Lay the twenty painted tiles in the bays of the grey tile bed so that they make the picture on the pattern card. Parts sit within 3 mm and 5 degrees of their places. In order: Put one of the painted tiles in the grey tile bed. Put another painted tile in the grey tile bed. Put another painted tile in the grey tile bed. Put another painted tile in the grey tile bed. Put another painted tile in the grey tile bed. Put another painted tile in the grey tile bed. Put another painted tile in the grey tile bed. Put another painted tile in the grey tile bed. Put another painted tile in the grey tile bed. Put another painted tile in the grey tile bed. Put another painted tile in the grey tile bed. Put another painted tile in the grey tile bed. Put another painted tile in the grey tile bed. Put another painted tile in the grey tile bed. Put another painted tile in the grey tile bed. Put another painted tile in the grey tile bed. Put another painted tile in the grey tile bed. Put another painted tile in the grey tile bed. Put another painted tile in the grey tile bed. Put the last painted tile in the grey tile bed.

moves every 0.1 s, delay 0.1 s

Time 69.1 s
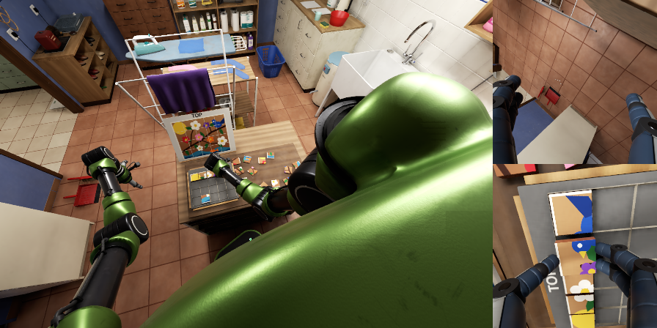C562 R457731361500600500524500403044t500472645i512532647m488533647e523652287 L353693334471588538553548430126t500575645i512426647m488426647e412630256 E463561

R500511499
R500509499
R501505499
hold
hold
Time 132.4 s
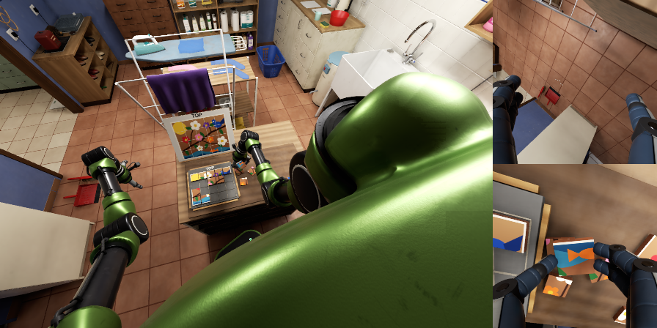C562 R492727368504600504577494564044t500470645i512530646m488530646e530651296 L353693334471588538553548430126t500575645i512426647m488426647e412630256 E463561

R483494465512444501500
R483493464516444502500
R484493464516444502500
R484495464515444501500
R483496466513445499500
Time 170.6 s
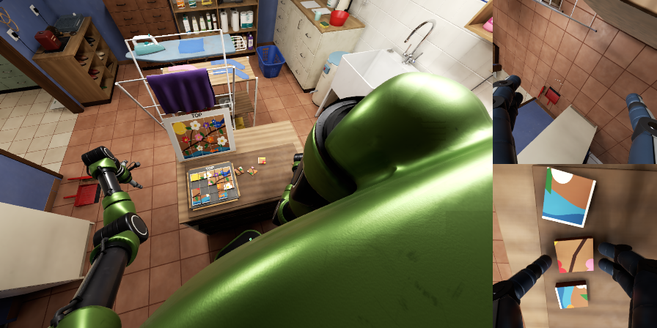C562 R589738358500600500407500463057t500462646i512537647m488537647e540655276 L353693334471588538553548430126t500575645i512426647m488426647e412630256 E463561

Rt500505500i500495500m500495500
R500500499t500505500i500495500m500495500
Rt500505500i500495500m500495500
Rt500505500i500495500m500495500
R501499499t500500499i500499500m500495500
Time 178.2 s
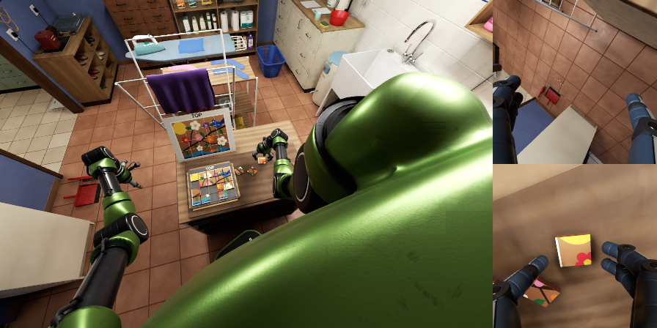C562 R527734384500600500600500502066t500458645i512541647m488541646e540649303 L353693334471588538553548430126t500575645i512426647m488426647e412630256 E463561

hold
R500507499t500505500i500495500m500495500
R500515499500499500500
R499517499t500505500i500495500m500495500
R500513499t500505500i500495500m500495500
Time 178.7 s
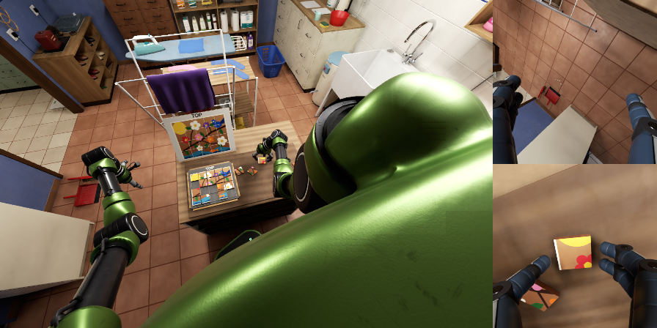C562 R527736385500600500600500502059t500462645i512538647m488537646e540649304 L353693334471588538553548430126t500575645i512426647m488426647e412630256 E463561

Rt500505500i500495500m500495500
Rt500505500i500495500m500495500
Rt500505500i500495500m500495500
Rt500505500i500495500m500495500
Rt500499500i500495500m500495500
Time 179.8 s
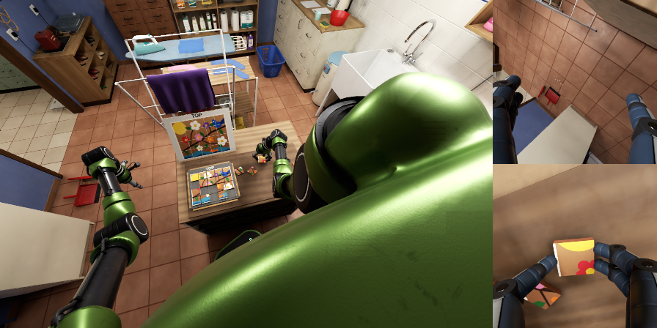C562 R526733384500600500600500503044t500470645i512531647m488531647e540649303 L353693334471588538553548430126t500575645i512426647m488426647e412630255 E463561

R445479475500496497500m500492499
R434488471500496496500
R429494468501496496500
R427498467501496496500
R426499467501496497500
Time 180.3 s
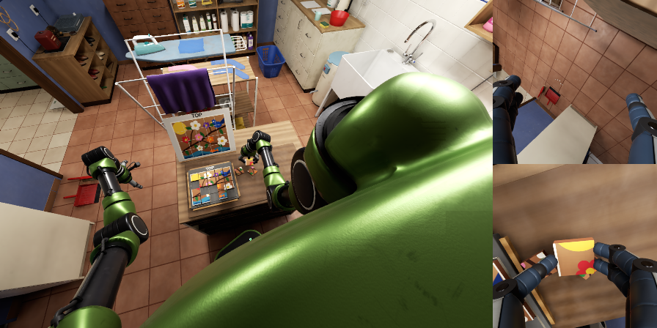C562 R502727374506600500600494508044t500470645i512530647m488530647e535652293 L353693334471588538553548430126t500575645i512426647m488426647e412630256 E463561

R426499467500495497500
R425499467500495497500
R426499467500495497500
R425499467501496497500
R426499467501496497500
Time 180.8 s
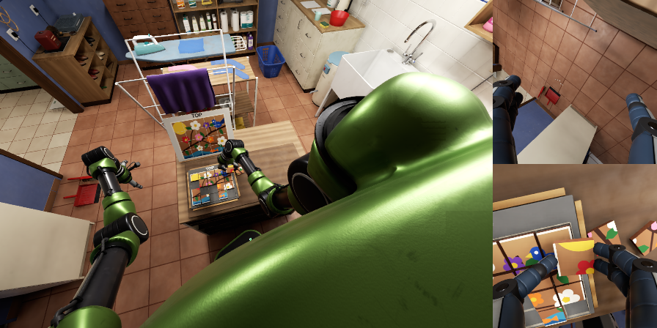C562 R472727360512599502598488514044t500470645i512530647m488530647e529652290 L353693334471588538553548430126t500575645i512426647m488426647e412630256 E463561

R426499466501496497500
R426499467500496497500
R426500467500496497500
R428501468501496497500
R432502469501496497500
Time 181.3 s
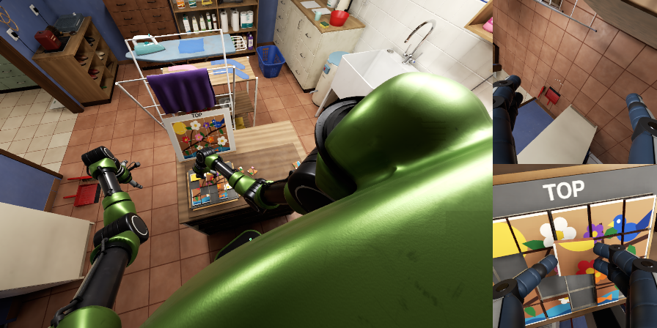C562 R441727347517598503596483520044t500470645i512530647m488530647e515649293 L353693334471588538553548430126t500575645i512426647m488426647e412630256 E463561

R443503473501496498500
R457504479
R475503487500498500500
R489501494
R497499498
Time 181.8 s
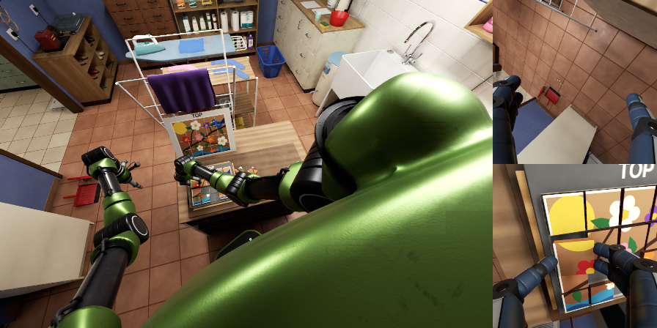C562 R422729338520598505595479524044t500470645i512530647m488530647e499642297 L353693334471588538553548430126t500575645i512426647m488426647e413630256 E463561

hold
hold
hold
R500505500500500499500
R500510500500501498500
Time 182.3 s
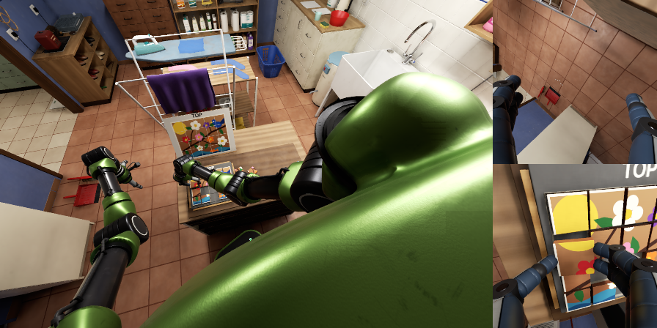C562 R421729338520598505595480524044t500470645i512530647m488530647e497641297 L353693334471588538553548430126t500575645i512426647m488426647e413630256 E463561

R501512500
R501509500500500498500
R502505500500500499500
hold
R502500499
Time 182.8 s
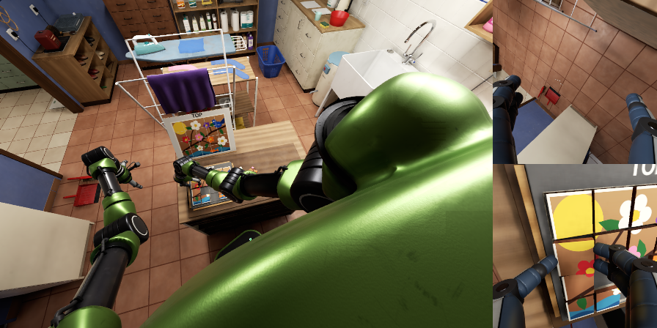C562 R421733338522597505594477524044t500470645i512530647m488530647e493638299 L353693334471588538553548430126t500575645i512426647m488426647e413630256 E463561

hold
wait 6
Rt500504499i500496499m500496499 L492499492500498500500
Rt500501500i500499500m500499500 L481499483500495500500
Rt500498500i500502500m500502500 L468499472500492500500
R501498499t500497500i500503500m500503500 L460499464500490500500
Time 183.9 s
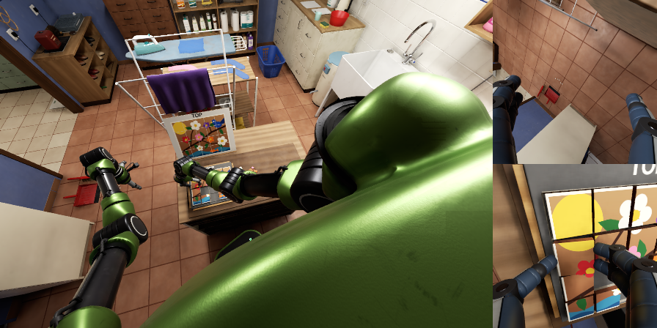C562 R421733338522597505595477523045t500469645i512531647m488531647e493638299 L351693332470588537555548431126t500575645i512426647m488426647e411630255 E463561

R501491499t500496500i500504500m500504500 L456499458500489500500
R503484499t500491500i500507500m500508500 L456499456500489500500
R513482499t500491501i500508500m500508500 L462499460500490500500
R527484500500501501500 L470498466500492501500
R546489500499502502500 L482498478500495501500
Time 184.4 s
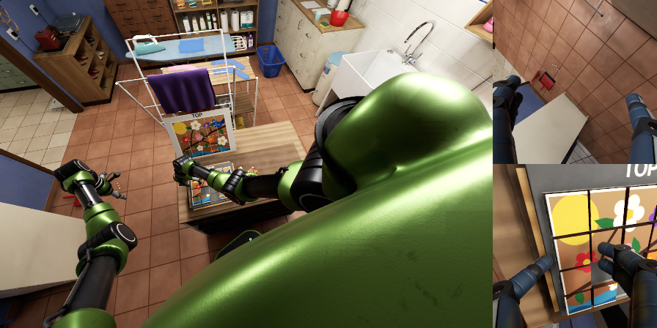C562 R422730338522597505595477523060t500461645i512538647m488538647e497640298 L334693316466588533564547440126t500575645i512426647m488426647e405630249 E463561

R561492500499502503500
R573496499499503503500
R580498499499503503500
R582500499499503503500
R583500499500503503500 L501499499
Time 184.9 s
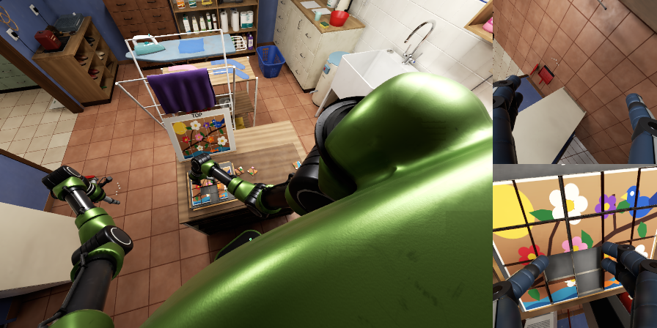C562 R445727338518598503596481521066t500458646i512541647m488541647e519651288 L329693311464588531566548443126t500575645i512426647m488426647e403630247 E463561

R582500499500503503500
R583500499500503502500
R582500499500503502500
R582500499499503502500
R582500498499503503500
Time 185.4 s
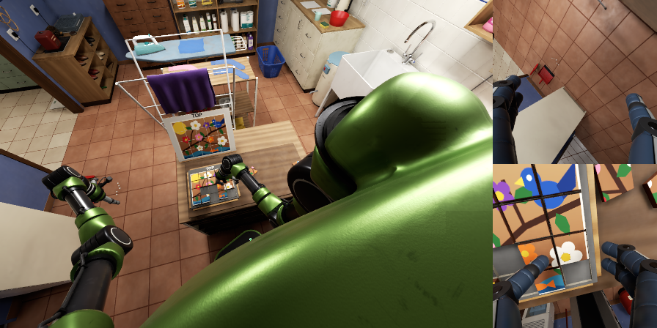C562 R478727339514599502598486517066t500458646i512541647m488541647e539655272 L328693311464588531566548443126t500575645i512426647m488426647e403630247 E463561

R582500498500503503500
R582500498500503503500
R582500499500503502500
R582500499500503502500
R582501499500503502500
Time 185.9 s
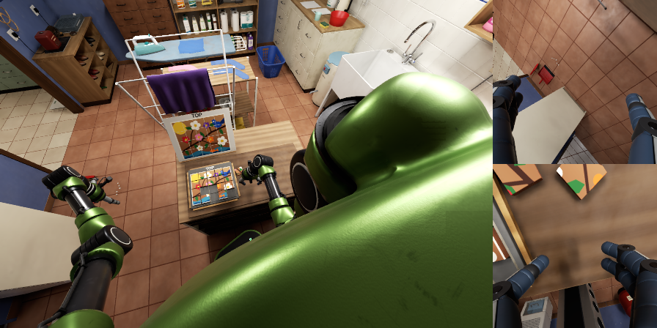C562 R511727339508600501599492513066t500458646i512541647m488541647e542654257 L328693311464588531566548443126t500575645i512426647m488426647e402630247 E463561

R582501500500503502500
R583501499499503502500
R583500500499503502500
R583501499500503502500
R581501499501502501500
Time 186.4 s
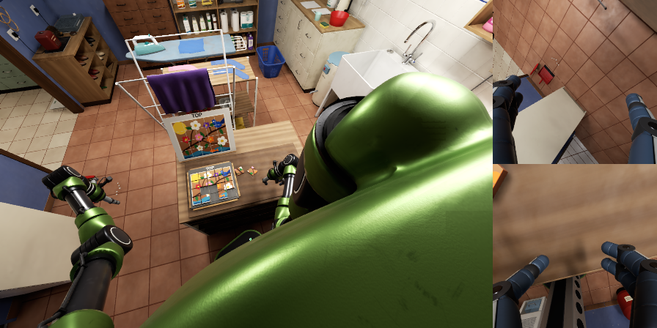C562 R544727339503600500600497508066t500458646i512541647m488541647e535654260 L328693311464588531566548443126t500575645i512426647m488426647e402630247 E463561

R576502498502502500500
R565505499501502500500
R551507499498502501500
R532506500
hold
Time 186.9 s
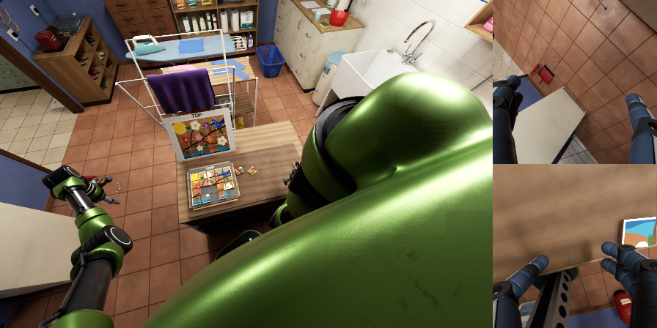C562 R573728339500600502600499505066t500458646i512541647m488541647e538655272 L328693311464588531566548443126t500575645i512426647m488426647e402630247 E463561

R505501500499500500500
hold
hold
hold
hold
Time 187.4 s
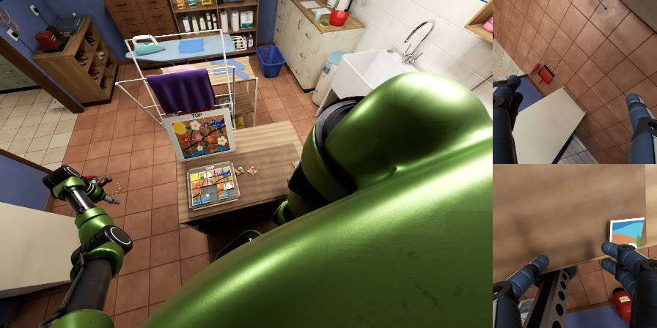C562 R577729339500600500600500505066t500458646i512541647m488541647e541655275 L328693311464588531566548443126t500575645i512426647m488426647e402630247 E463561

hold
L501498498
R500500499
hold
R500500499
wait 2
B498496500
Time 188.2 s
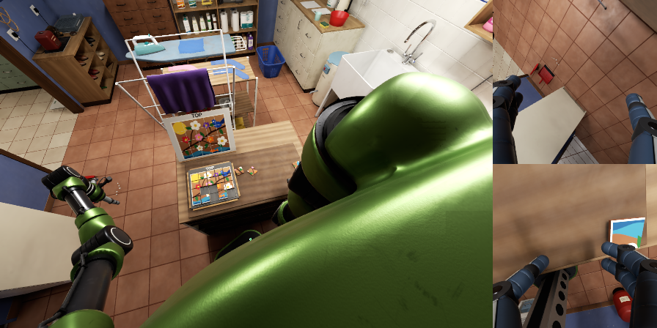C562 R576729339500600500600500505066t500458646i512541647m488541647e541655275 L328692311464588531566548443126t500575645i512426647m488426647e402630247 E463561

B493484500
B487470500
B483460500
B483460500
B487469499
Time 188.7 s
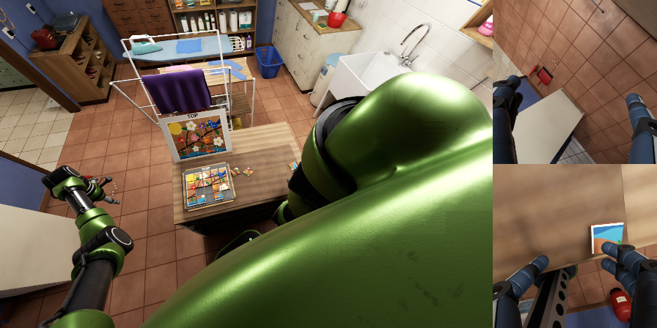C562 R579729339501600500600499505066t500458646i512541647m488541647e544655276 L330693311464588532567548443126t500575645i512426647m488426647e406630247 E463561

B493484499
hold
hold
hold
hold
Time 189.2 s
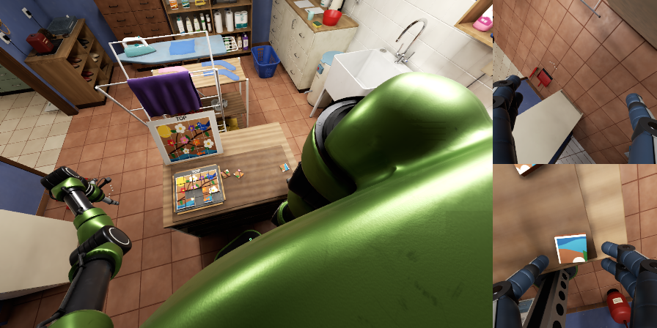C562 R575729338500600500600500505066t500458646i512541647m488541647e539655274 L327692310464588531566548443126t500575645i512426647m488426647e400629246 E463561

hold
hold
hold
hold
hold
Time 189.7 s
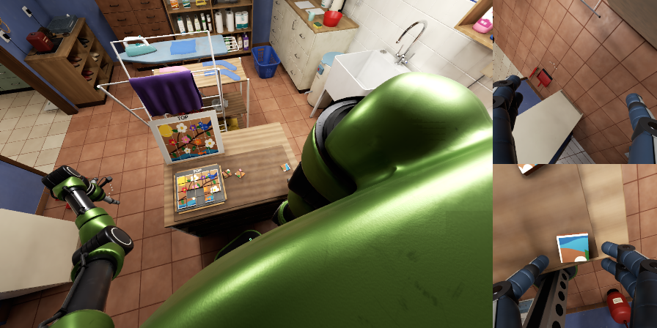C562 R576730339500600500600500505066t500458646i512541647m488541647e539655275 L328692310463588531566548442126t500575645i512426647m488426647e401630246 E463561

hold
hold
hold
R503509498
R503518497
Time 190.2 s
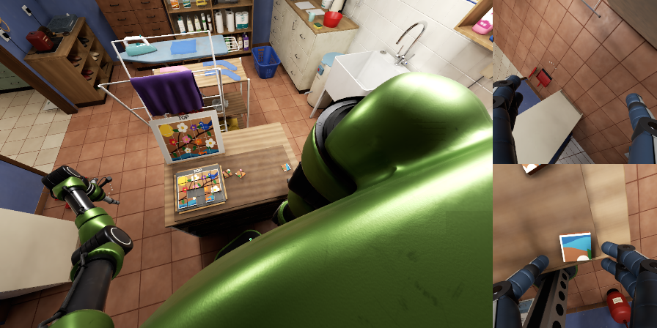C562 R577729339500600500600500505066t500458646i512541647m488541647e542655275 L329693311464588531566548443126t500575645i512426647m488426647e403630247 E463561

R502524497
R500523498
R500518499
R500512499
hold
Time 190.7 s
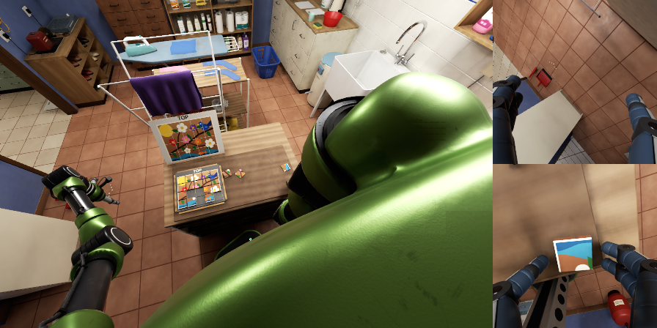C562 R577737338500600499600500505066t500458646i512541647m488541647e542655276 L328692311464588531566548443126t500575645i512426647m488426647e402630247 E463561

R500503499
hold
hold
hold
Rt500505500i500495500m500495500
hold
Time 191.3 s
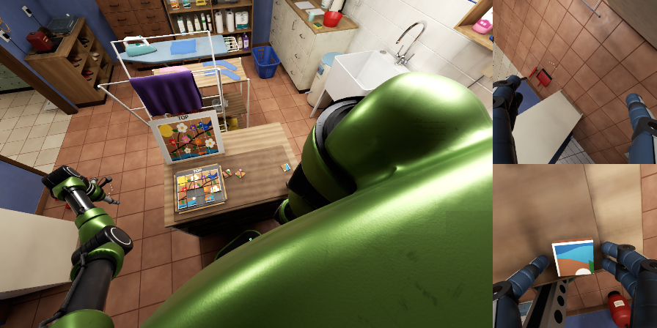C562 R577739339500600500600500505066t500458646i512541647m488541647e543655277 L328692311464588531566548443126t500575645i512426647m488426647e402630247 E463561

R501500499i500495500m500500499
Rt500505500i500495500
Rt500505500i500495500
Rt500505500i500499500
Rt500505500
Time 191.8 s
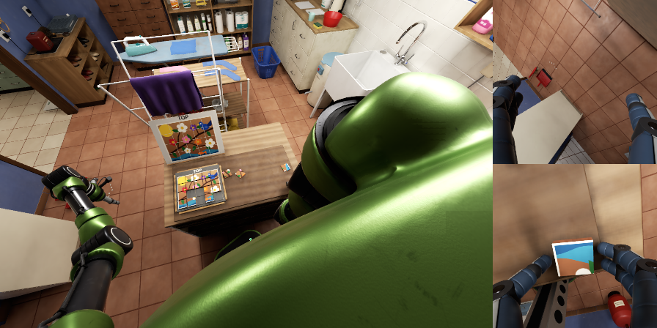C562 R577739338500600500600500505059t500463646i512536647m488540646e543655277 L328692311464588531566548443126t500575645i512426647m488426647e402630247 E463561

Rt500506500
hold
R501499499t500506500
R501492499t500506500
R499483499501498499500t500506500
R489471497506491494500t500506500i500501500m500500501
R476464495512481490500t500507500i500501500
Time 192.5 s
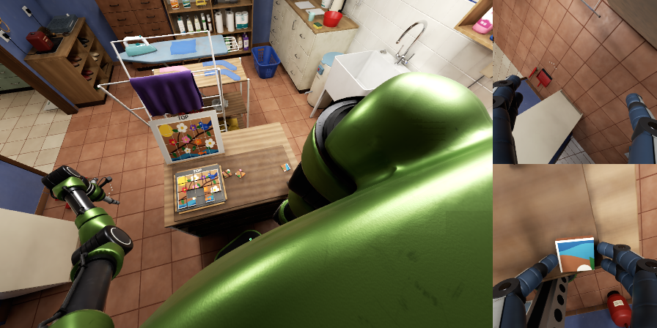C562 R576736338500600500600500506050t500471646i512536647m488541646e542655276 L328692310464588531566548443126t500575645i512426647m488426647e402630246 E463561

R459466491513468488500t500507500
R445474489510457489500t500507499
R435484488508448490500t500507499
R431492488507443491500t500506500
R429497488506441492500t500505500
